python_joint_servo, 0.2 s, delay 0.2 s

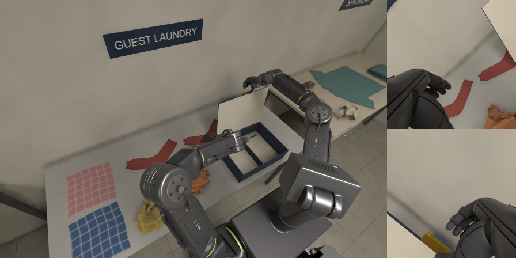R joints -49 135 38 57 125 -45 0, 674 -431 453, 13 0 -99, 99 -1 13, 34, tips 13 16 104, 18 63 105, 3 63 105, -10 64 102, -23 65 92. L joints 147 17 -113 119 99 -67 96, 412 -9 452, 0 0 -100, -100 0 0, 81, tips 13 10 103, 18 -89 104, 3 -90 105, -11 -90 102, -24 -88 86. Torso joints 812. Base. Camera 86 314 1116, 54 -34 -77, -49 -87 5
right.servo_j([-0.856, 2.365, 0.657, 0.996, 2.177, -0.783, -0.003])
right.gripper.move(0.034)
right.move_thumb(0.013, 0.016, 0.104)
right.move_index(0.018, 0.063, 0.105)
right.move_middle(0.003, 0.063, 0.105)
right.move_ring(-0.010, 0.064, 0.102)
right.move_little(-0.023, 0.065, 0.092)
left.servo_j([2.563, 0.303, -1.968, 2.078, 1.735, -1.167, 1.676])
left.gripper.move(0.081)
left.move_thumb(0.013, 0.010, 0.103)
left.move_index(0.018, -0.089, 0.104)
left.move_middle(0.003, -0.090, 0.105)
left.move_ring(-0.011, -0.090, 0.102)
left.move_little(-0.024, -0.088, 0.086)
torso.move(0.812)
base.move(0.000, 0.000, 0.000)

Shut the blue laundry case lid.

right.servo_j([-0.905, 2.357, 0.651, 1.018, 2.162, -0.709, 0.013])
right.move_ring(-0.010, 0.065, 0.102)
left.servo_j([2.563, 0.304, -1.968, 2.078, 1.736, -1.167, 1.675])
